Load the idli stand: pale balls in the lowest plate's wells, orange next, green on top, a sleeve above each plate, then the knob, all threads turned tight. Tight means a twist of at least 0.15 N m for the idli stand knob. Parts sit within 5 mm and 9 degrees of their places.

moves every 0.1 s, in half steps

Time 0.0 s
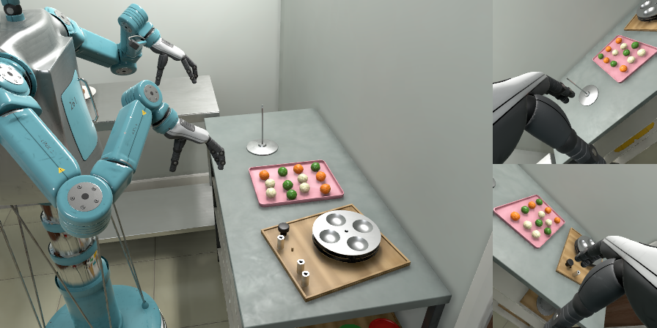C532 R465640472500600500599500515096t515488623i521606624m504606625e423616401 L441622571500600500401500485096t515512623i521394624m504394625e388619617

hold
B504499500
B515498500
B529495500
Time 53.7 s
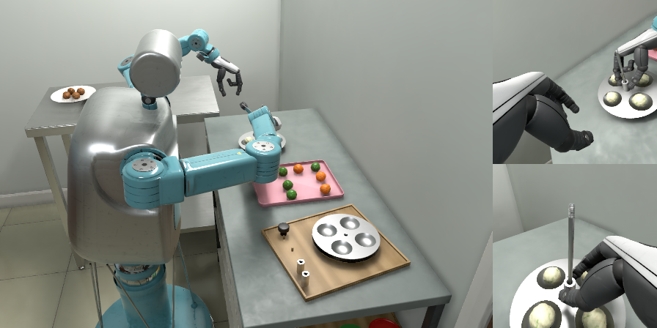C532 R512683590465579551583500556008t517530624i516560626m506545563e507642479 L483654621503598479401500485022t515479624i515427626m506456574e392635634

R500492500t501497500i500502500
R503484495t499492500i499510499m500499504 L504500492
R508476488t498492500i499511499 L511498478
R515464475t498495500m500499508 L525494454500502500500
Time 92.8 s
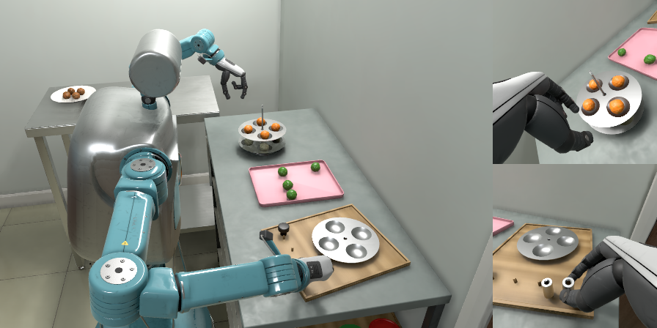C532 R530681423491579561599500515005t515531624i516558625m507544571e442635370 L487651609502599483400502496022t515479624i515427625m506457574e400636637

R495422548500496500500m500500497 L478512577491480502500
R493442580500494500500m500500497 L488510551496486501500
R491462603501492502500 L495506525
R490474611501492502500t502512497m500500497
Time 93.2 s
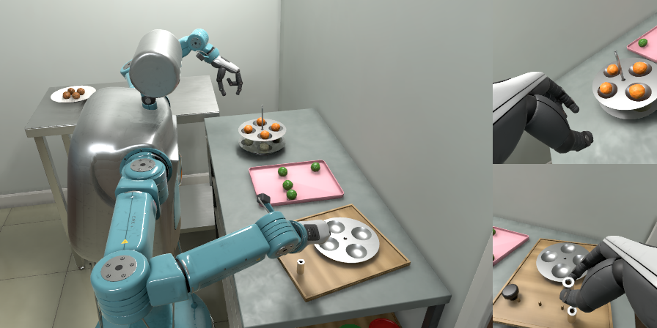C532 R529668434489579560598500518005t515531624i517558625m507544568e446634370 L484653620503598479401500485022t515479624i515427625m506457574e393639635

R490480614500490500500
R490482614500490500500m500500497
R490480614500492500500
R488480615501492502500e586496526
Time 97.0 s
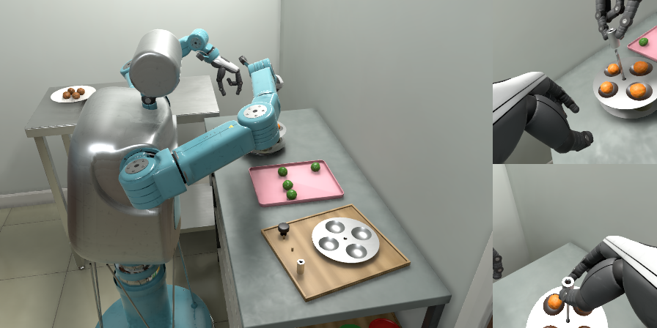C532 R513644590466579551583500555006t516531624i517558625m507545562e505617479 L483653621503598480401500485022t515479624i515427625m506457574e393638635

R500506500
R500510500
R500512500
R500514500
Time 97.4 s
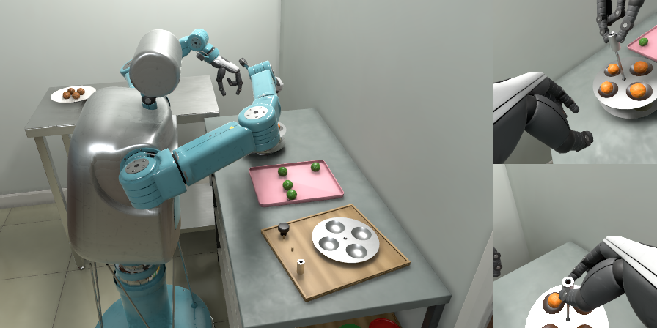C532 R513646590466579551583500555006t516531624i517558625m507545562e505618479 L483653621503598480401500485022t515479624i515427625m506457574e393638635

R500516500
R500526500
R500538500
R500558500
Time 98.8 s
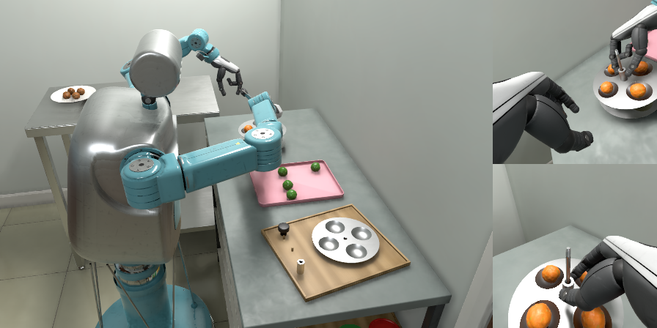C532 R513671590466579551583500555005t516531624i517559626m507545562e507633478 L484653621503598480401500485022t515479624i515427625m506457574e393638635

R500498500t500501500i500500501
Rt500499500i500501500
R500498500t500498500i500501499
Rt500498500i500501499
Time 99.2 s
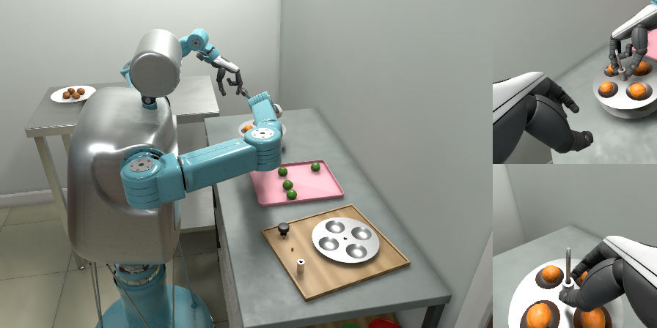C532 R513671590466579551583500555008t516529624i516561626m507545562e507633478 L483653621503598480401500485022t515479624i515427625m506457574e393638635

Rt501497500i500502500
Rt500492500i500510500m500499504
Ri499511500
Rm500499509
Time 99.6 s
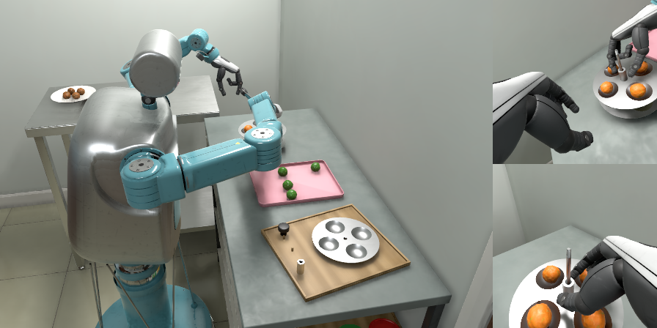C532 R513671590466579551583500555019t516523624i516569626m507544565e507633478 L483653621503598480401500485022t515479624i515427625m506457574e393638635

Rt499499500
Rm500500506
hold
hold
R500498500
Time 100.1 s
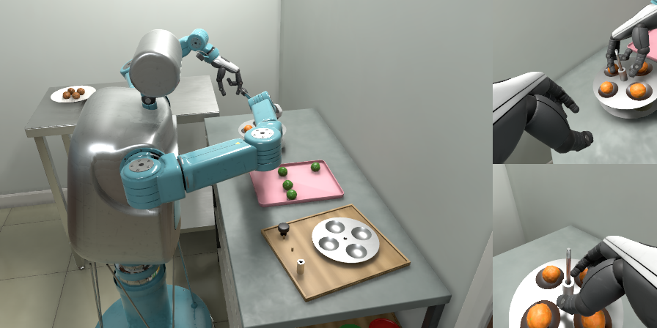C532 R513671590466579551583500555021t515522624i515573626m507543573e507633478 L483653621503598480401500485022t515479624i515427625m506457574e393638635

R500494500
R500492500
R502484496 L504498492
R507474489 L511496478500498500500
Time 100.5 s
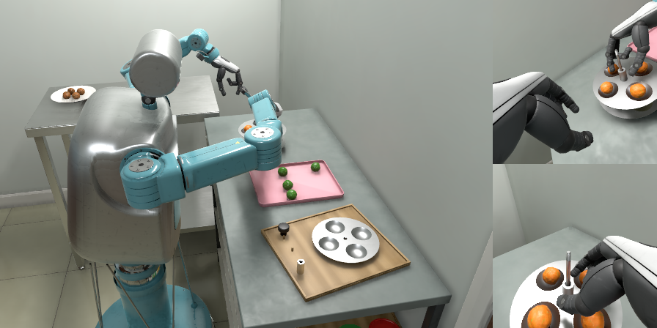C532 R513669590466579551583500555021t515522624i515573626m507543574e508632478 L484653620503598480401500485022t515479624i515427625m506457574e394638635

R517464473 L523494455
R526456453 L536490430501498502500
R533464429496502498500 L545486412501498502500
R536486408492504496500e522478420 L548486404502496499500
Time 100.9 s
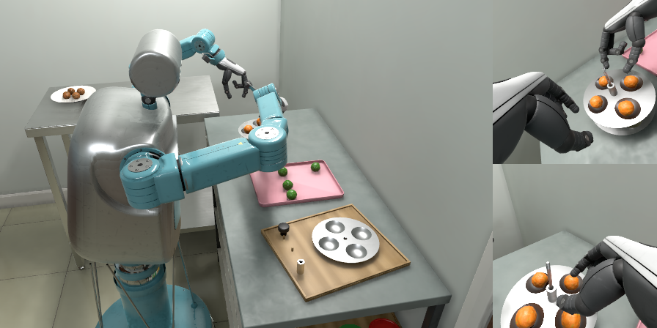C532 R518661580467580551584500555021t515522624i515573626m507543574e511628469 L490651607503598480401500484022t515479624i515427625m506457574e404634638

R536506398491504495500e520486411 L550492403502496499500
R536514396491504495500e515492408 L551496401502496499500
R536518396489504496500e509496410 L553502400
R536516396489504496500e503498412 L550510400501496502500e618464486
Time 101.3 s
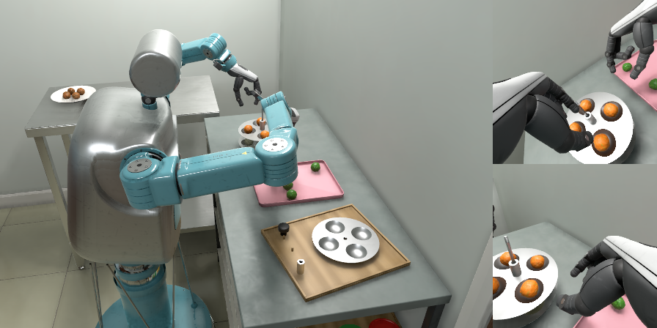C532 R526663559472584546586500552021t515522624i515573626m507543574e514626450 L501650586504598482402501481022t515479624i515427625m506457574e426628640

R536516396489504496500e498498412 L548516401
R536516396491504495500e493498413 L548522404502496499500
R536516396491504495500e489500416 L549528406502496499500
R537514397489506496500e484500420 L549530406
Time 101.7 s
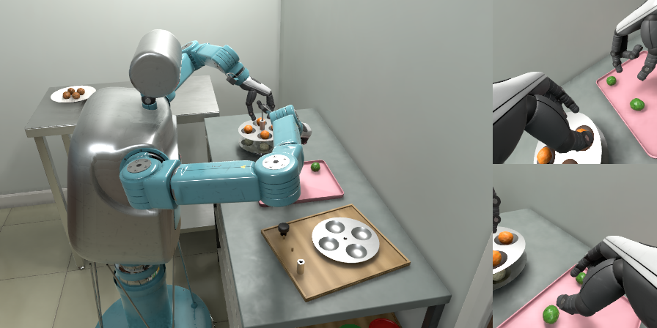C532 R532666539476587542587500549021t515522624i515573626m507543574e513626431 L510654569504598483402500479022t515479624i515427625m506457574e451622633

R536514396489506496500e478498420 L548530404502498499500
R536516396489504496500 L548532404502496499500
R537516397491504495500 L548532404502496499500
R536516396491504495500 L548532404
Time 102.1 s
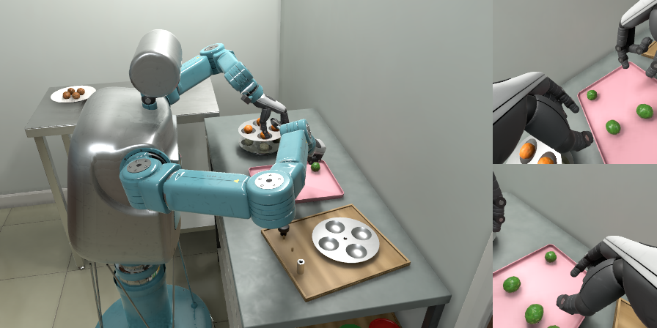C532 R542670514481591536589501545021t515522624i515573626m507543574e508627415 L522661546504599485403500476022t515479624i515427625m506457574e473621618

R536514396489504493500 L547530405502498499500e574502411
R536514396488504494500 L547530405502496499500e567502404
R537516397489506496500 L549530406502496499500e557504405
R537516397491506495500 L549532406
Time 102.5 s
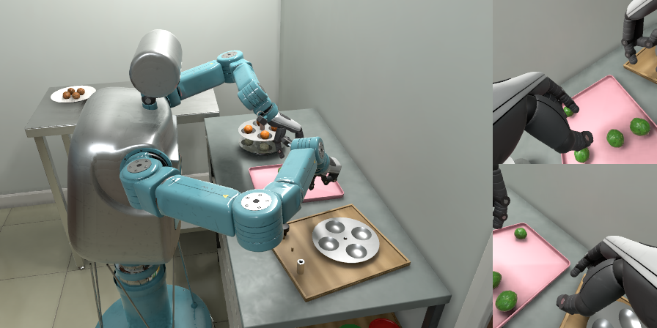C532 R548673495485594530590500543021t515522624i515573626m507543574e501628402 L531667529505599486403501474022t515479624i515427625m506457574e488622598

R536516396491504495500 L548532404502498499500
R536516396491504495500e465506457 L547532405502496499500
R536516396489506496500e467502463 L548530407e525516395
R537514397488506494500e468504467 L548530407502498499500e515514395
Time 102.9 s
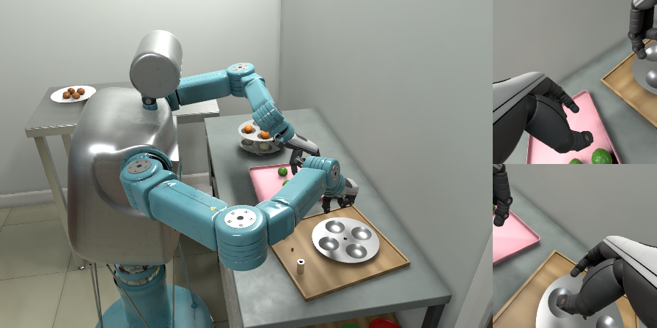C532 R557677470490597523592500539021t515522624i515573626m507543574e493630393 L542675506505599488404501472022t515479624i515427625m506457574e495626576

R537512397489504493500e468506470 L548528407502498499500
R536516396491504495500e470508473 L546532408
R536516398491506495500e474506477 L541526423502498499500
R536516401491506495500 L528518446e492532429
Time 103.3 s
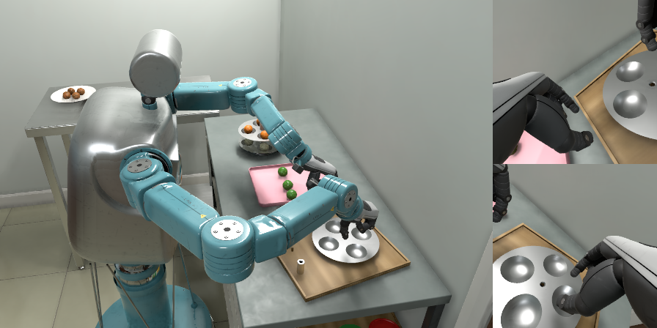C532 R565680448495598517593499536021t515522624i515573626m507543574e487631387 L551681488505599489405501470022t515479624i515427625m506457574e495630553

R529514415492504496500 L517510470499498498500e494528461
R520510440493502498500 Le497516487
R513504466496502498500 L504500499
hold
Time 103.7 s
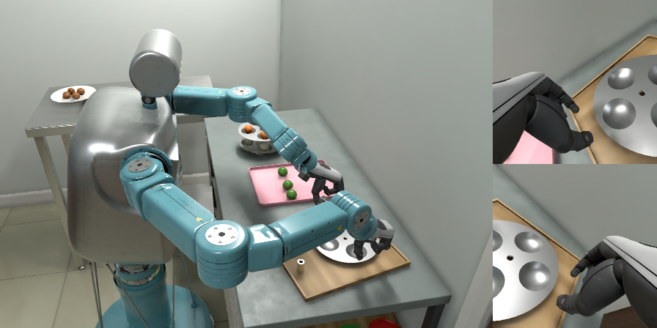C532 R570682434497599513594498534021t515522624i515573626m507543574e485632386 L554682484505599489405502469022t515479624i515427625m506457574e495633548

hold
R500500500
hold
R500502500 L500500500
R501512502 L499512498
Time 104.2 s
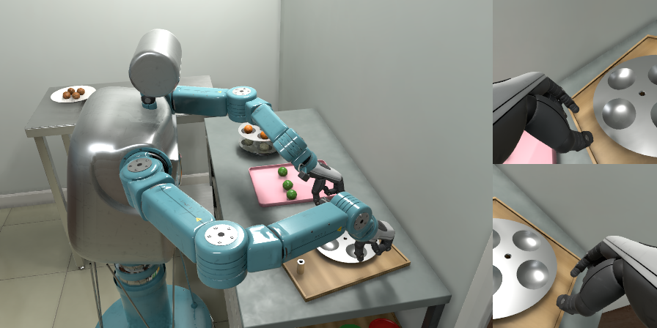C532 R570682434497599512594498534021t515522624i515573626m507543574e485632386 L554682484506599489405502469022t515479624i515427625m506457574e495633548

R500526503 L499526498
R498542507 L501542494
R496550508 L502550490
R496538511 L504538486e495532484
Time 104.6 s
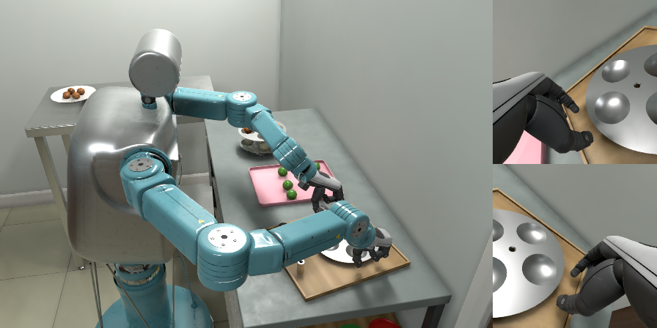C532 R570690435497599512594498534021t515522624i515573626m507543574e486634386 L554690482505599489405502469022t515479624i515427625m506457574e494638546

R496518514 L506518488e495524481
R495506517 L504506486
R494502515 L504502486
R496502508t501500500
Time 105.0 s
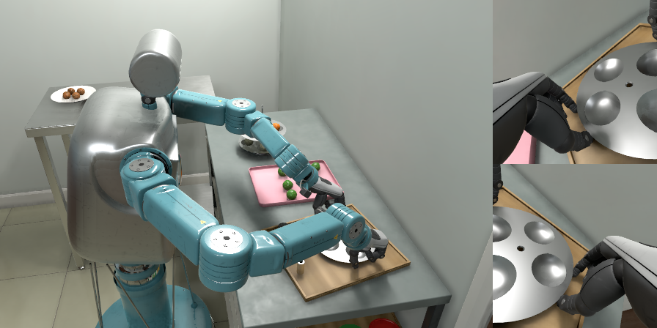C532 R569692438497599512594498534021t514522624i515573626m507543574e486635386 L555692480505599489405502469022t514479624i515427625m506457574e493641542

R498500504 L502498496i500501500
R500486503i500499500 L500484497t502500501
R498468507t502499501 L498468501
R492452522t503499500 L493452516500502500500i501501500
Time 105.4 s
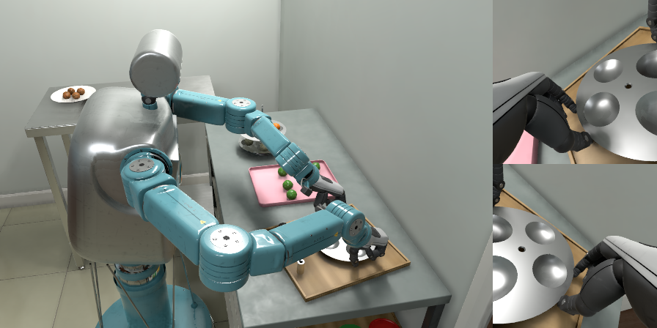C532 R569689438497599512594499533022t513521624i515573626m507543574e486634386 L555689480505599489405502469023t514479625i515427625m506457574e493640542

R483446542500502500500t503500500 L486446537t503499500e515464553
R473446568500504500500t503500500 L479446563500504500500e518462586
R465448587i501499499 L470450584499506498500i501502500e516468608
R460450597500504500500t504501500m499500501 L468452593500506500500t503499500e507474616
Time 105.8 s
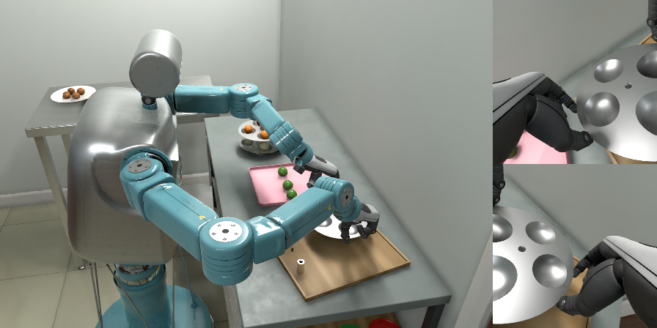C532 R564679450498599512595498532022t514520624i515572625m507543574e488631388 L551679492506599489404503472022t514479625i515427626m506457574e496633559

R458450601502504499500 L466452595498506501500e497474611
R458450601502504499500 L466452595500506503500t503499500e489476607
R460450600500504500500t502502500i500501500e537464542 L466450595500506500500e481476603
R457452599500504500500t501502500m500500499e539462551 L466452595500506500500e474478598
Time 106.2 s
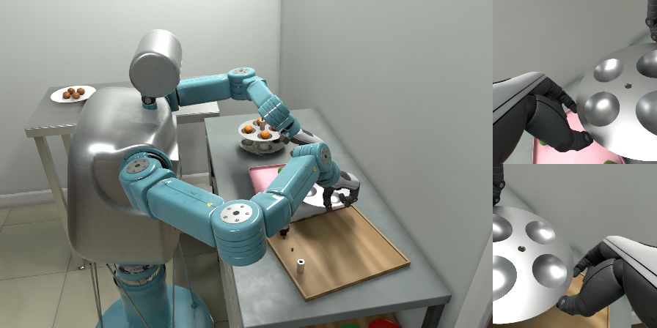C532 R556669469499599512596498528022t514521624i515572625m506543574e494625394 L544669512506599489403503475022t515479625i515427626m506457574e494628581

R457450599500504500500e538462557 L466452595i501502499e467478596
R457450599501506502500m500500498e539460564 L466452595500506503500
R460452600 L468452593t503499500
R460450600502504499500 L468452593501506502500
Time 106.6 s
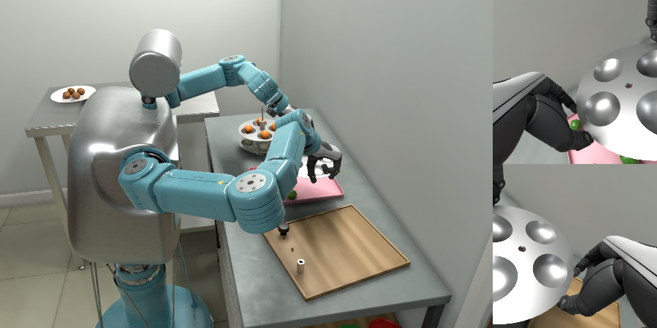C532 R549661487499599512597498525021t513522624i515573625m506543573e502617407 L538661530505599488402502478022t515479625i515428625m506456574e486625601

R459452598502504499500 L465452593500506500500i500501500
R457452599500504500500 L466452595500506500500t503498499
R457456602501504502500e517452594 L465458596500506500500
R457464605503504500500 L464466599
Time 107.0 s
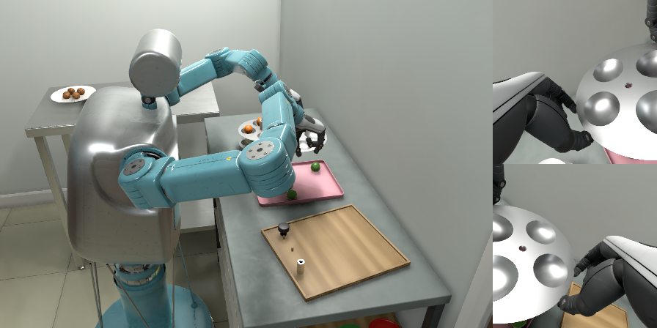C532 R539651509499599512598498521021t513522624i515573625m506543572e507609425 L531651552505599488402502482022t515479624i515428625m506456574e474623617

R457472605502504499500 L463474600500504500500t502499500i501500500
R456484608500504500500 L463486600500504503500t500499500m500500499
R456492608 L463492603500504503500
R456496608502502499500e490484608 L460496603500504500500i500501500
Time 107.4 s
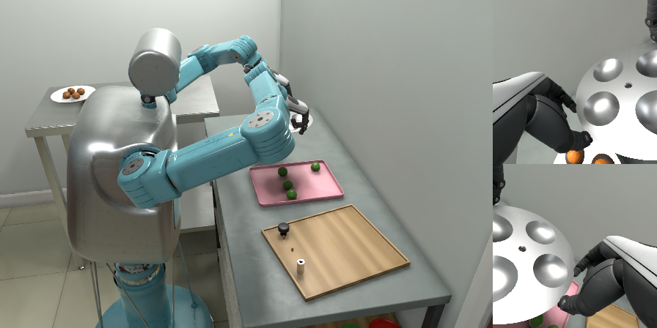C532 R531647530499599512598499518021t513522624i515573625m506543572e508604446 L523647574504599488401502484022t514478624i515427625m507456573e456626631

R456498608502502499500e482486608 L460500603500504500500m500500499
R456500608e474490611 L461502601500504500500
R456500608502502499500 L463502603500504500500
R455500606502502499500 L461502601500504500500
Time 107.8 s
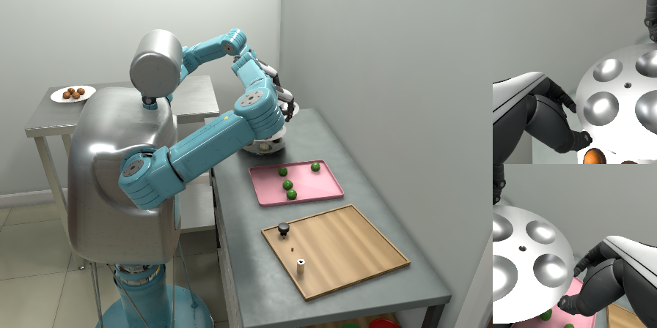C532 R522647552500599512599498517021t513522624i515573625m506543572e504602468 L516647595504599488401502486022t514478624i515427625m507456573e436630638

R458500601503502500500 L462502596
R469502579 L471502575
R479500553502502499500 L481500549500502500500
R489500527 L491500520
